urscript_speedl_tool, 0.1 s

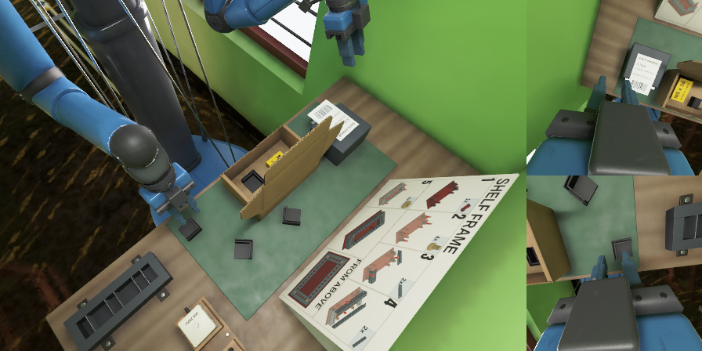R -171 660 222, 22 95 -22, -70 0 -71, 30. L 215 512 561, 38 91 -18, -62 11 -78, 30. Base. Camera 730, 1 90 43, 100 -1 0

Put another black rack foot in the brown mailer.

speedl(in_tool([-0.010, 0.000, 0.091, 0.00, 0.00, 0.00]), a=5) # right
rq_move(175) # right
speedl(in_tool([0.000, 0.000, 0.000, 0.00, 0.00, 0.00]), a=5) # left
rq_move(173) # left
set_base([0.000, 0.000, 0.00])
